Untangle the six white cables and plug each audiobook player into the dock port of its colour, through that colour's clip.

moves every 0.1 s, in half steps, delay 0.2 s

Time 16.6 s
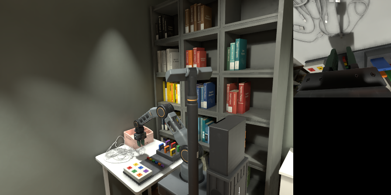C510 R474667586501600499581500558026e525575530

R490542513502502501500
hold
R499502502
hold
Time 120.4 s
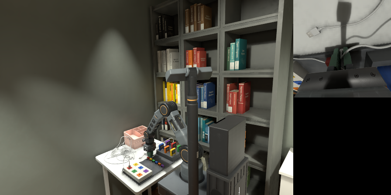C510 R493684573499600500576501566011e530571528

hold
hold
R501500498498500499490
R499500502
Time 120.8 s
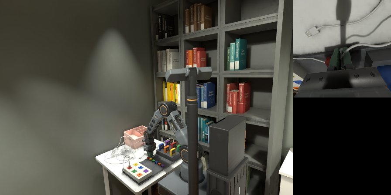C510 R494684573500600500575500566011e530572528

R487494514
R476490528
R480492524
hold
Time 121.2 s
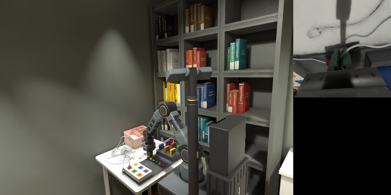C510 R492683575500600499575500566010e529572529

hold
hold
R499500502
hold
hold
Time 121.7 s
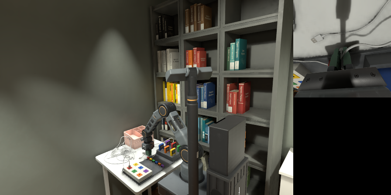C510 R490683577500600499575500566010e528573530

hold
R500506500500500500509
R500512500
R500514500
R500514500
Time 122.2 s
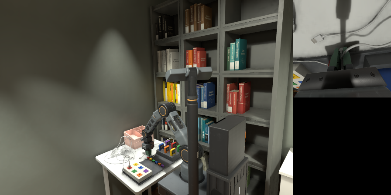C510 R490683577500600499575500566010e528574530

hold
R501510498500500500500
R501504498
hold
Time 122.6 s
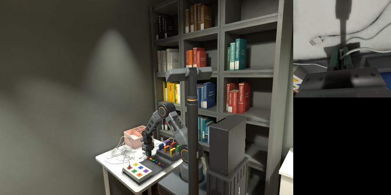C510 R490685577500600500575500566011e527575531

hold
R501502498498500499490
R501496498
R501480498
R500462500
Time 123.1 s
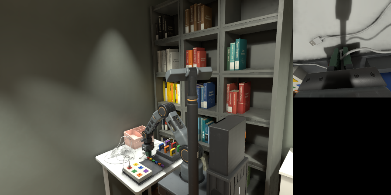C510 R490685577499600500575500566011e528575531

R500452500
R500456500
R500470500
hold
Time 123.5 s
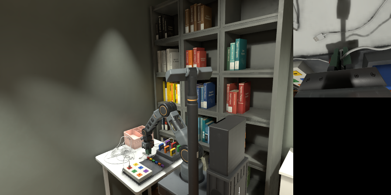C510 R490679577500600500575501566010e530572528

hold
hold
R505514494500500500508
R510528489
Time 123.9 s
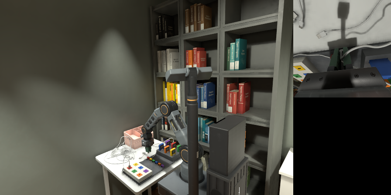C510 R490675577500600499575501566010e531570527

R513534486
R512530488
R509524491
R506520492
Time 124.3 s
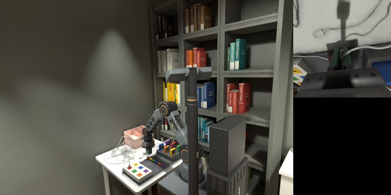C510 R492680575500600499575501566010e530571527

R506510492
R510502489
R510498489
R510498489
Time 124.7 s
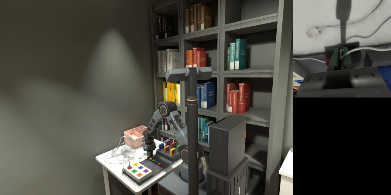C510 R493684573500600499575501566011e530572528

hold
R505500494
hold
hold
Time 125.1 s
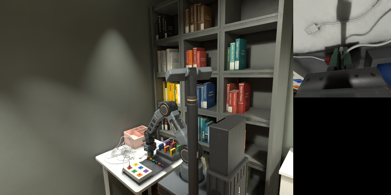C510 R494683572499600500575501566011e531571527

R504502495498500499490
R503500497
R500496500
R496490505
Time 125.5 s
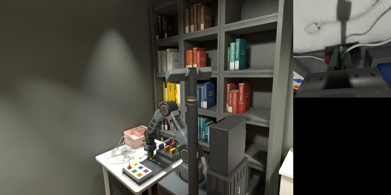C510 R495683572499600500575501566011e531571527

R496478505
R496468505
R499464502
R499466502
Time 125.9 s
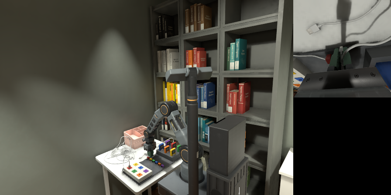C510 R494681572500600499575501566010e531570527

R499478502
hold
hold
hold
